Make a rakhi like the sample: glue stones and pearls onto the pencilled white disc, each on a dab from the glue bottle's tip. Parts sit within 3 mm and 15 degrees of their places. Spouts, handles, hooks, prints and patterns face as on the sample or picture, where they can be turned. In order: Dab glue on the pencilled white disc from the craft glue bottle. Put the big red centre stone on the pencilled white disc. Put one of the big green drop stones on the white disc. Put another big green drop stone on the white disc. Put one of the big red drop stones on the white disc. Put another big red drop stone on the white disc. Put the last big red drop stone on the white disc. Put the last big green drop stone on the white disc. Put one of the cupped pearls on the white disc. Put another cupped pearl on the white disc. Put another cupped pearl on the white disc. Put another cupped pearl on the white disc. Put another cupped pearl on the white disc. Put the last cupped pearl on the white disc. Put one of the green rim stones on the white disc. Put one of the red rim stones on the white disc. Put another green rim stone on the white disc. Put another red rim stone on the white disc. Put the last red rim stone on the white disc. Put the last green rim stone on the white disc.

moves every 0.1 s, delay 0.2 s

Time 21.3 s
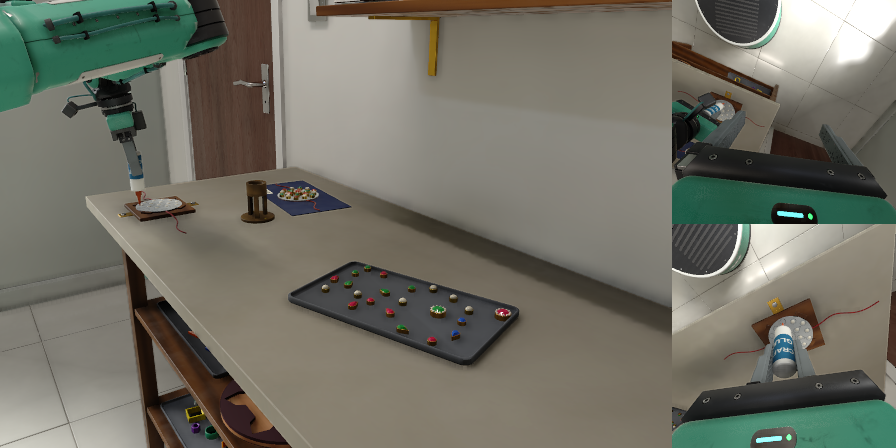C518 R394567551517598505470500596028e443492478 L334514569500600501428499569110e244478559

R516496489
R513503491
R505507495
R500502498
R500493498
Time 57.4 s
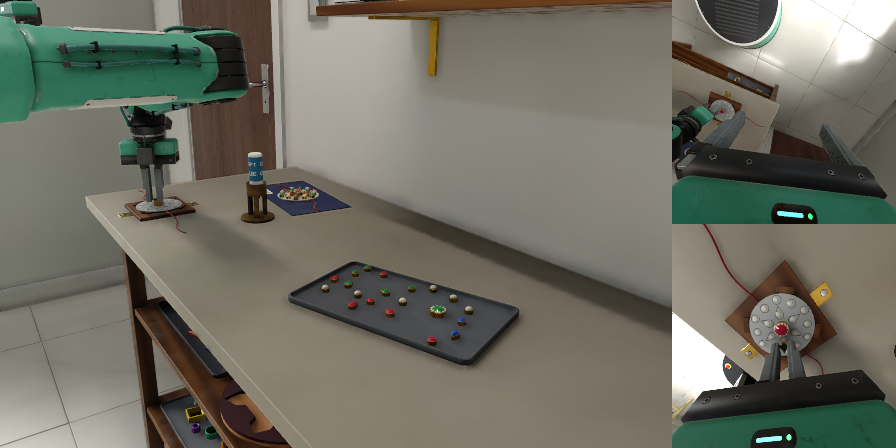C518 R402582550500600500600500504011e452509473 L334514569500600501428499569110e244477560

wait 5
R501503499500499500500
R501507500500497500500
R500508500
R500506499
R500503499
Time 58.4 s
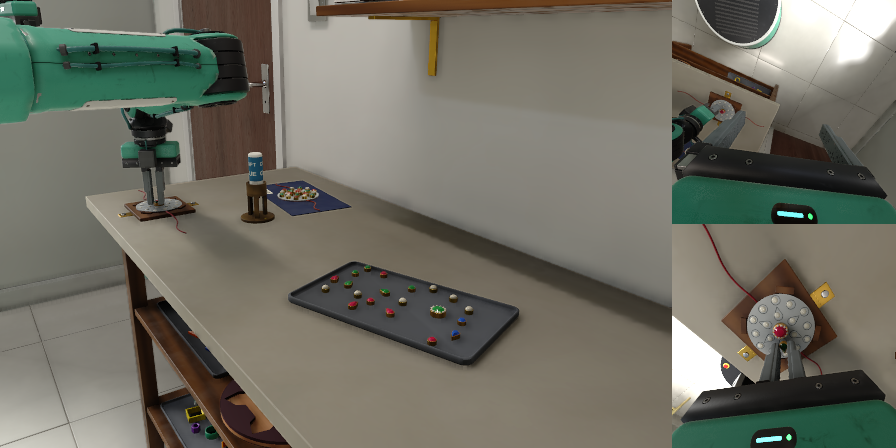C518 R403584550500600500600500507011e451510473 L334514569500600501428499569110e244477560

R501501499500500500510
R501500499500500500503
hold
hold
hold
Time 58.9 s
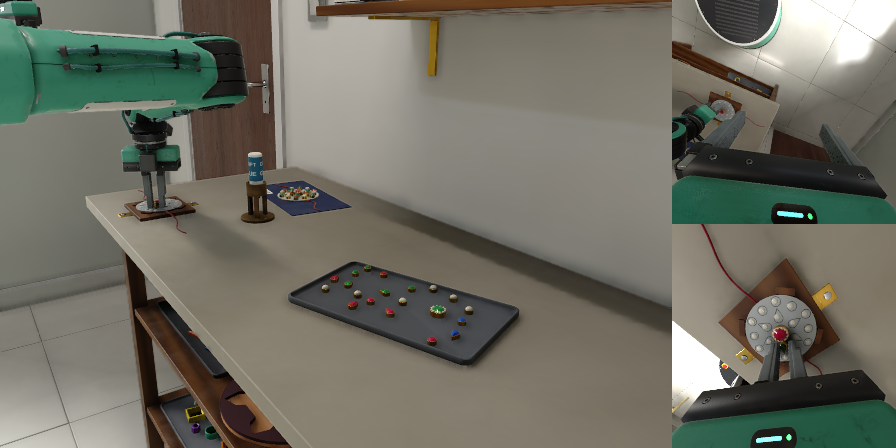C518 R403586550500600500600500507014e451511473 L334514569500600501428499569110e244477560

hold
R500492498
R503485496
R515482485501499500500
R529485473500497500500
R539490464500495500500
R542496461500493500503
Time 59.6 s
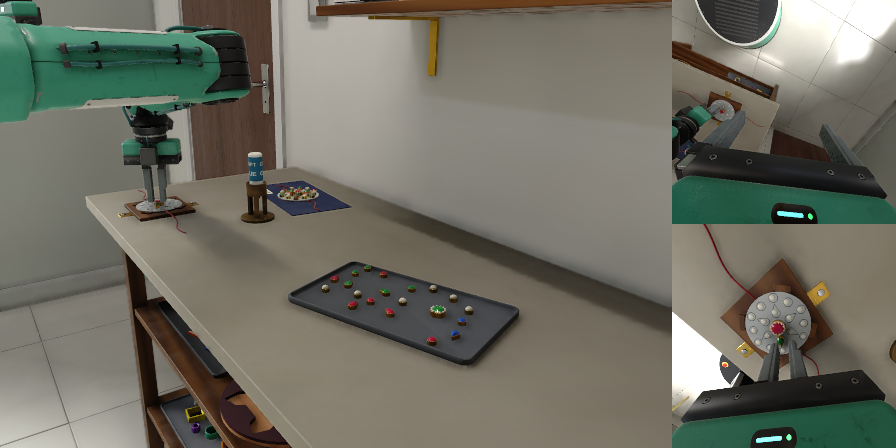C518 R405581548500600500600500507014e454508471 L334514569500600501428500569110e244477560

R543500460500493500500
R543500460499493500500e532493458
R543499460499493500500
R543499460499493500500
R543500460500493500500
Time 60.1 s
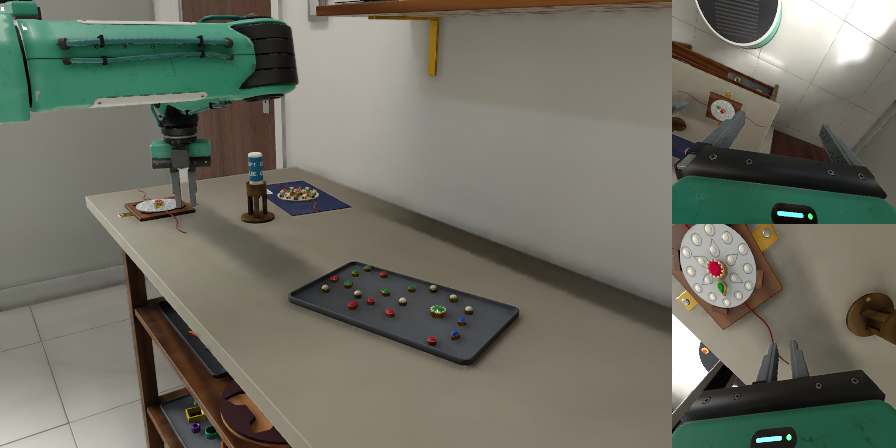C518 R426579529500600501598500518017e473504450 L334514569500600501428499569110e243477560

R543500460500494500500
R543499460500494500500
R543499460499493500500
R543500461499493500500e513496452
R543500461500493500500
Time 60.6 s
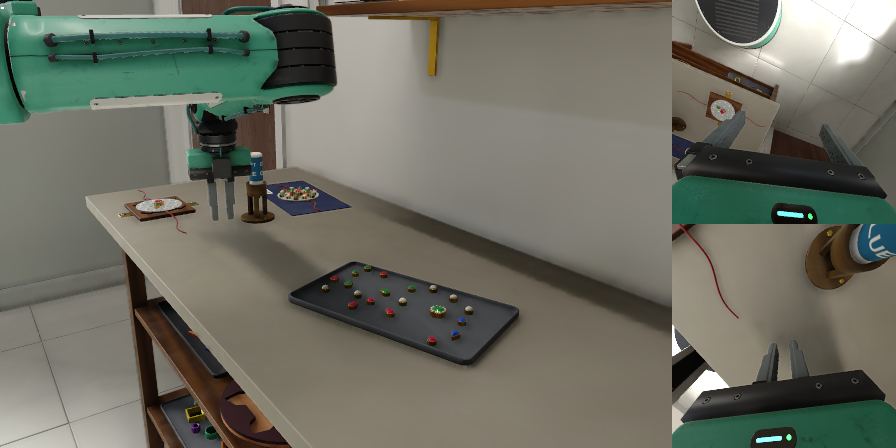C518 R448579508500600501595500530017e485503425 L334514569500600501428499569110e243478560

R543499461500493500500
R543499460500493500500
R543500460500494500500
R543500460500494500500e500498458
R543500460499493500500
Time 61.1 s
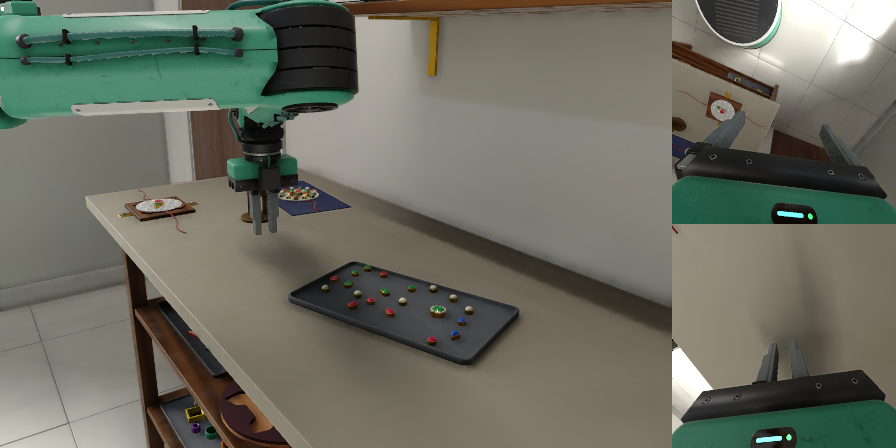C518 R470579487500600501591500542017e489502398 L334514569500600501428499569110e243478559

R543499461499493500500
R543500461500493500500
R543500461500493500500
R543500461500493499500e494501470
R542499462500494499500e493500471
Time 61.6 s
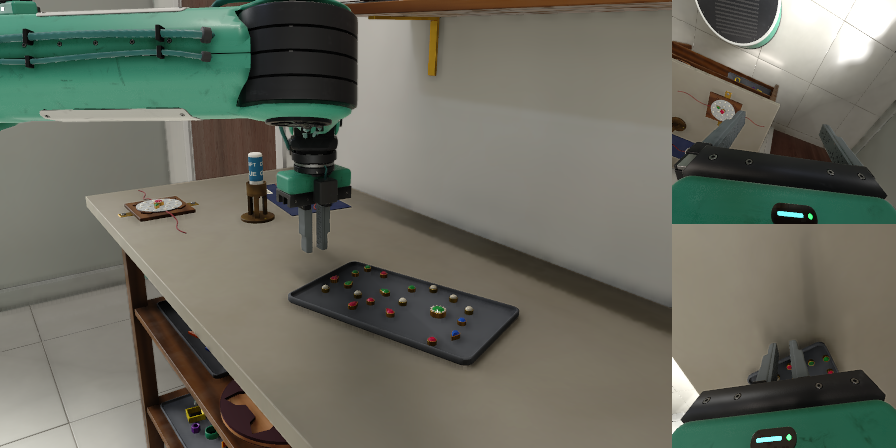C518 R490579469499600500586500552017e487503376 L334514569500600501428499569110e243478559

R539501464500494500500e494501478
R534504468500493500500e495502484
R524506478500493500500
R513508487500495499500
R505506495500497499500
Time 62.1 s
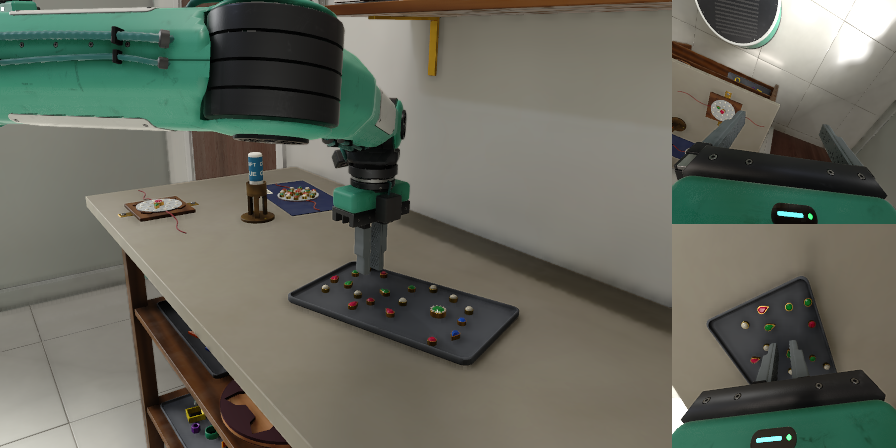C518 R513581447499600501578500563017e484503362 L334514569500600501428499569110e243477560

hold
R499499500
hold
hold
hold
R499499500
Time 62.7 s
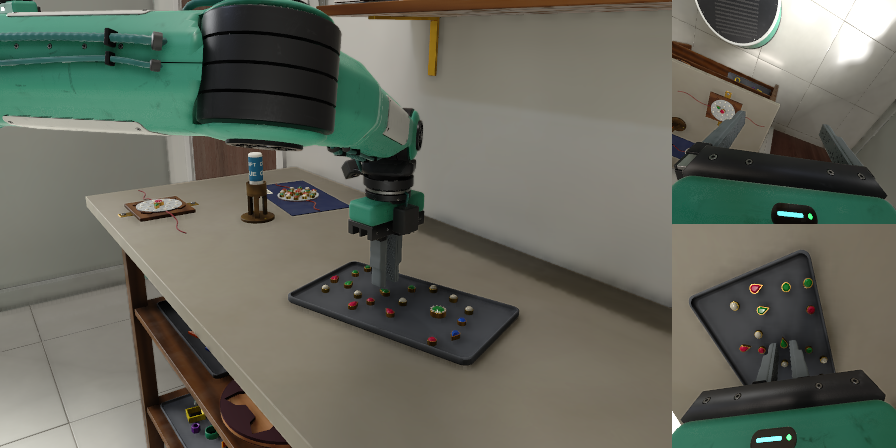C518 R516583444500600501574499567017e483504360 L334514569500600501428499569110e243477560

R499499501
hold
R499499500
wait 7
R499504499500499500500
R499509499500498500500
R499510499
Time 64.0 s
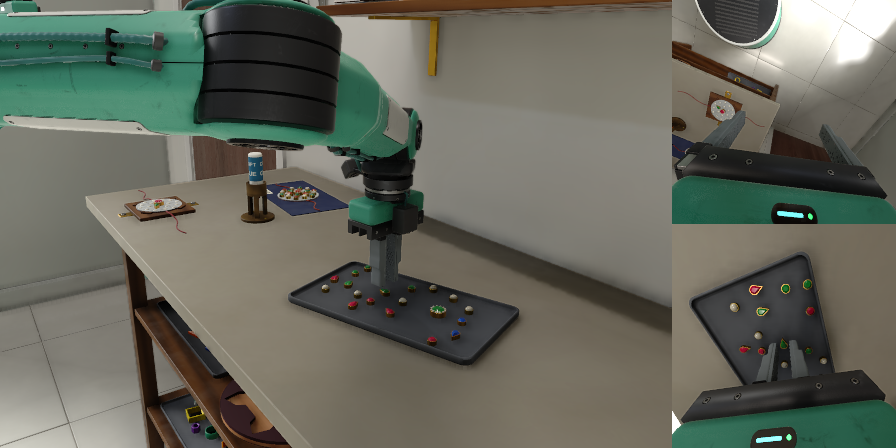C518 R516583444500600501575499567017e483504360 L334514569500600501428499569110e243477560

R499507500
R499504500
R499501500500500500492
R499500499500499500500
R499499499500498500500
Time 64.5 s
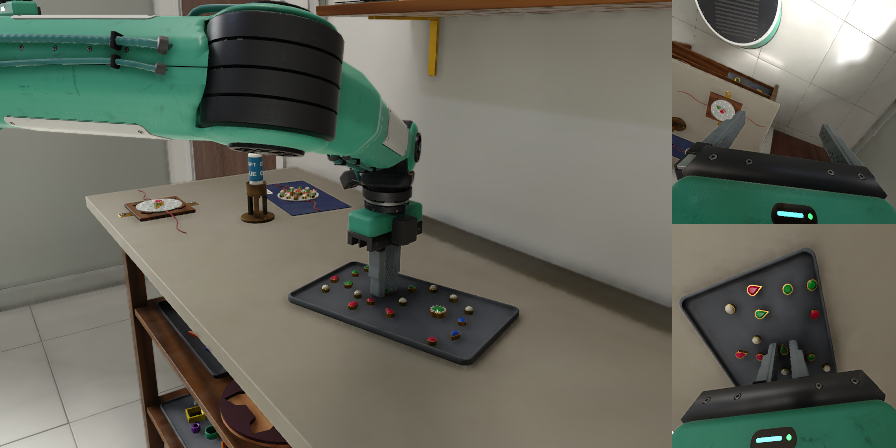C518 R516587444500600501573500568016e484505361 L334514569500600501428499569110e243477560

hold
R500499500
hold
hold
R499492499
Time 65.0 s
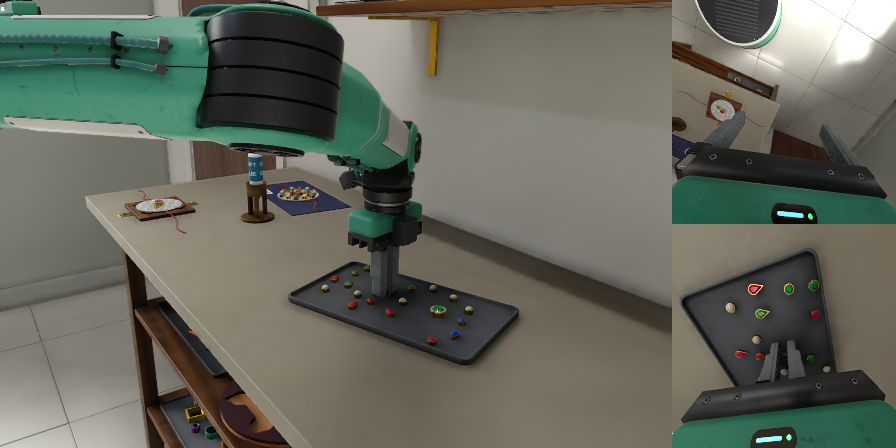C518 R516587444500600500572500569011e484505361 L334514569500600501428499569110e243477560

R497484501
R487479511500499500500
R475480522
R464486532500498500500
R459494537500497500500e508496529
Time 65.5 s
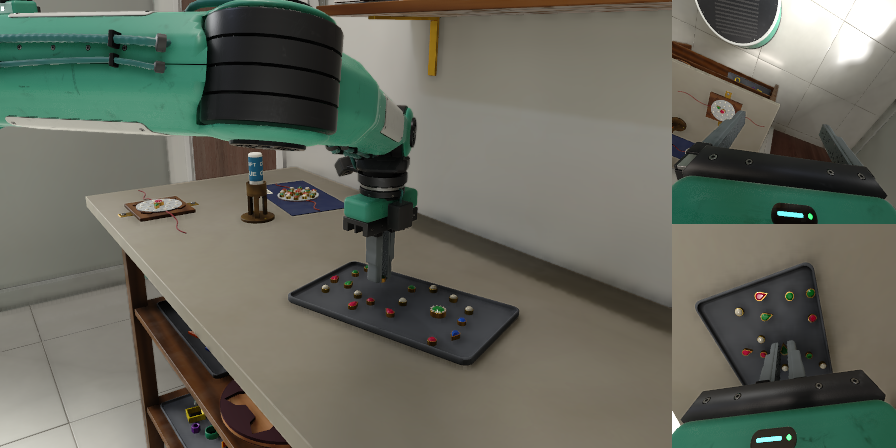C518 R514582446500600501572500569011e484504361 L334514569500600501428499569110e243477560

R457498538500497500500e508496534
R457499538500497500500e507495536
R457500538500497500500
R457498539500496500500
R457498538501497500500
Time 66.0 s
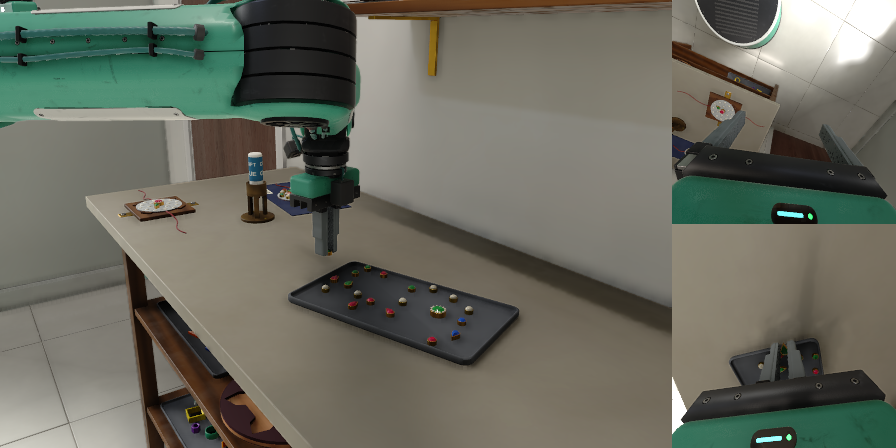C518 R495579465500600500569500573011e487502375 L334514569500600501428499569110e243478560

R457499538501497500500
R458499538500497500500
R457499538500497500500e497498551
R458499538500497500500
R458499538501497500500
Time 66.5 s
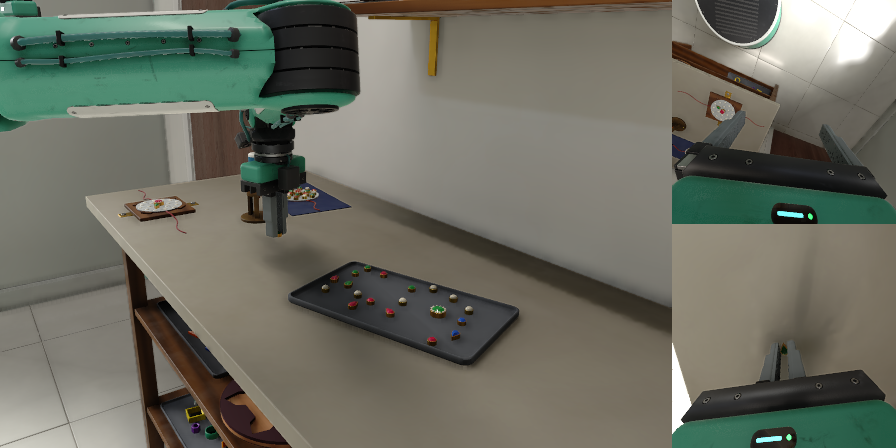C518 R471579488500600500564500577011e489502397 L334514569500600501428499569110e244478559

R457500538501496501500
R458499538
R458499538500497500500
R458499537500497500500e480502551
R458499537501496500500e478500548
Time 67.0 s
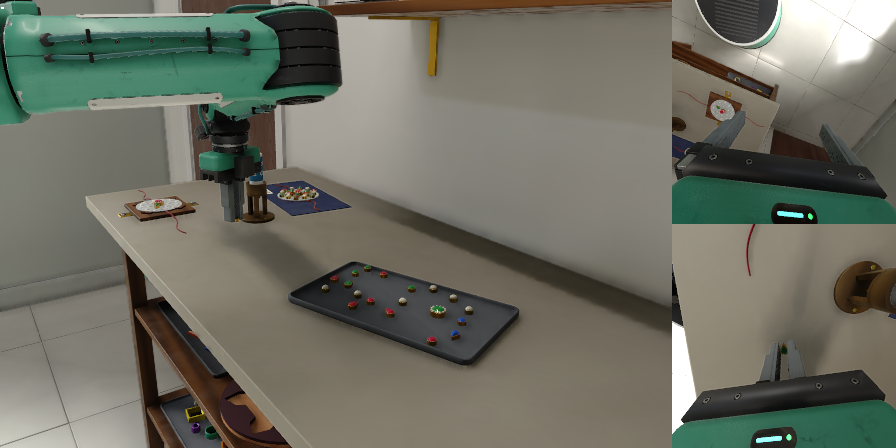C518 R449579509500600500560500580011e485503423 L334514569500600501428499569110e243478560

R458499538501497500500
R458499538501497500500
R458498538501497500500
R458499537501497500500
R458499537500497500500
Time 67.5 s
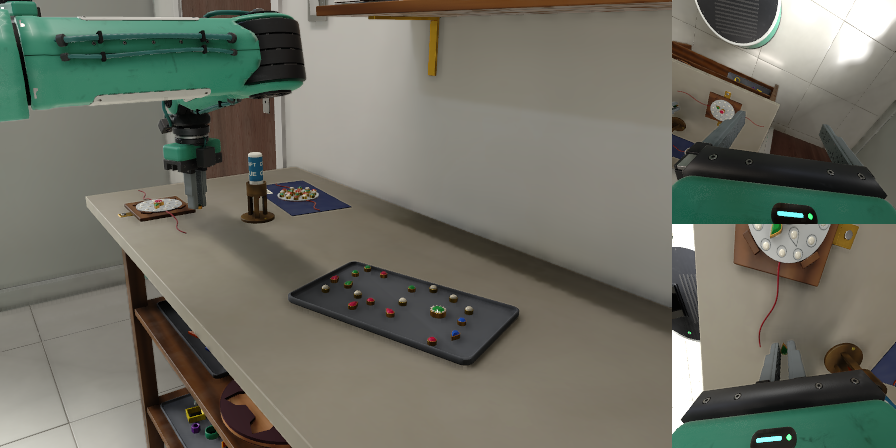C518 R428579530500600500555500584011e474504448 L334514569500600501428499569110e243477560

R458499538500497500500
R458499538501496500500
R460500535501496500500
R465500531501497500500
R475502522501497500500
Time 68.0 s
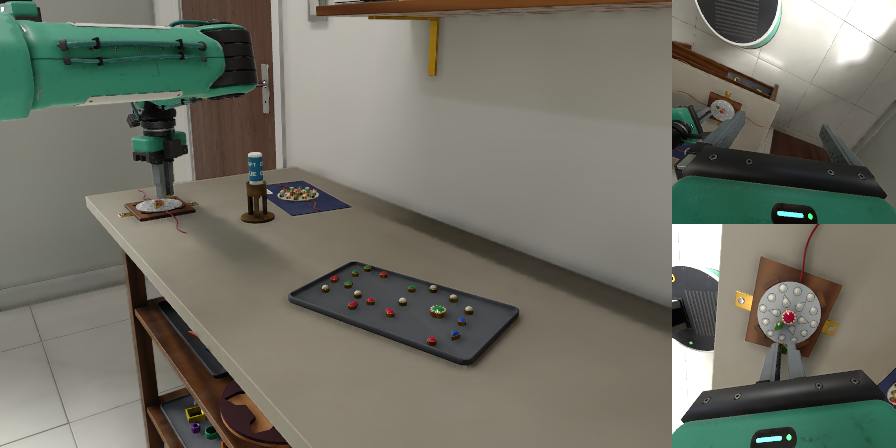C518 R409579548500600500551500586011e455506470 L334514569500600501428499569110e243477560

R485505513
R494507505501499500500
R498507501
R500504499
hold
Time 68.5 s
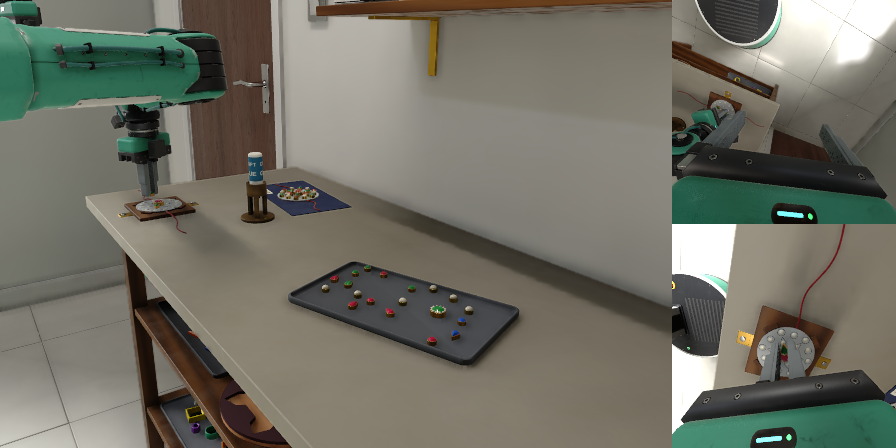C518 R397582560500600500547500588011e442509479 L334514569500600501428499569110e244477560

hold
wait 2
R501499498
R501499497
hold
hold
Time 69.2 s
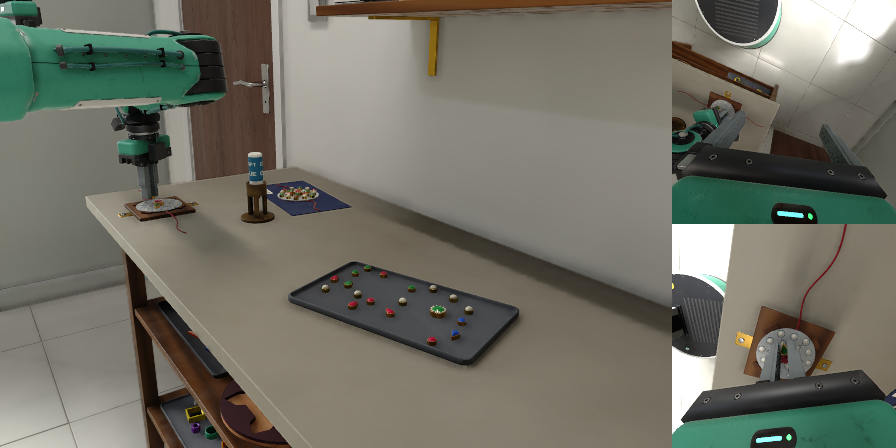C518 R397583559500600500547500588011e442510479 L334514569500600501428499569110e244477560

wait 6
R500503499500501500500
R500506499500502500500
R499507499500502500500
R499505499
R500503498
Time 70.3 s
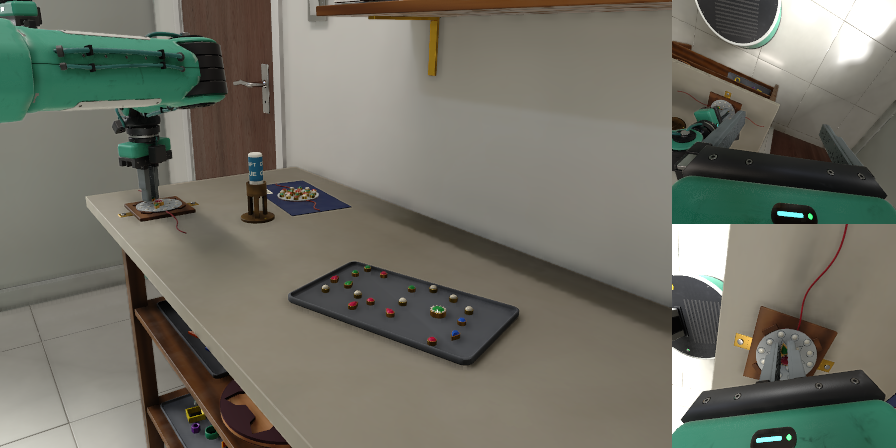C518 R397584559500600500548500588011e442511479 L334514569500600501428499569110e244477560

R500501498500500500503
hold
R500500499
hold
hold
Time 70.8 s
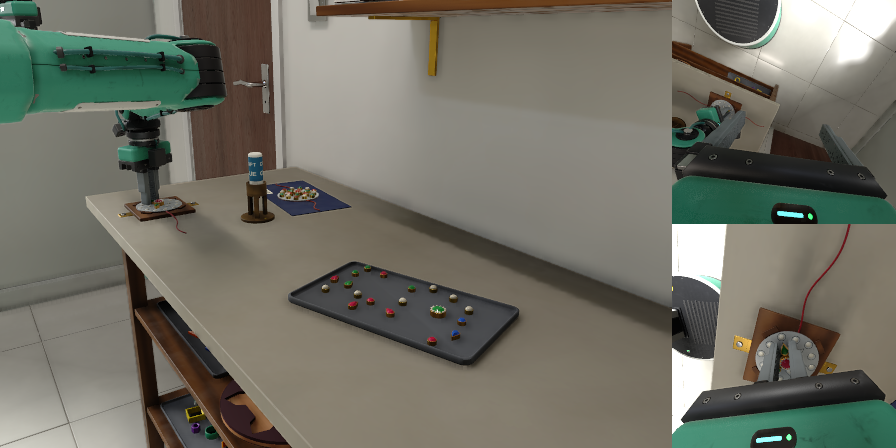C518 R397586559500600500549500587014e442512479 L334514569500600501428499569110e244477560

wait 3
R500492498
R503485496
R514482484501498500500
R526485470500496500500
R535490460500493500500
R538496457500491500503
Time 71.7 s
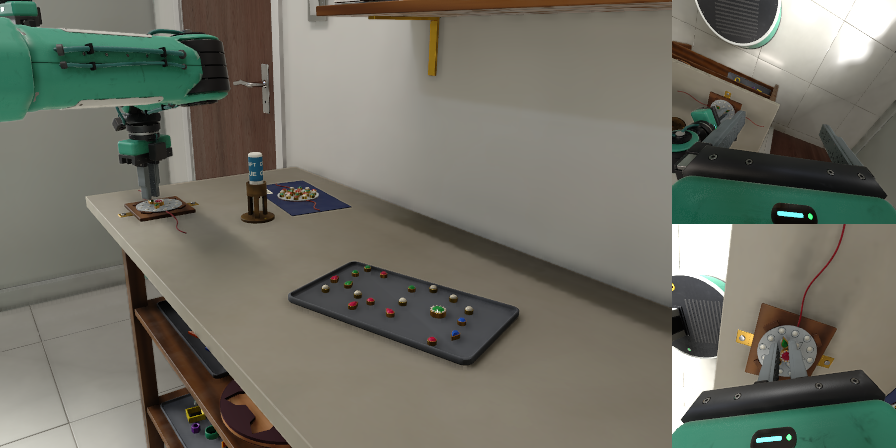C518 R398582558500600500548500587014e445509477 L334514569500600501428499569110e244477560

R539499456500491500500e540492464
R539500456499491500500
R538499456499491500500
R539500455499491500500
R539499455499491500500
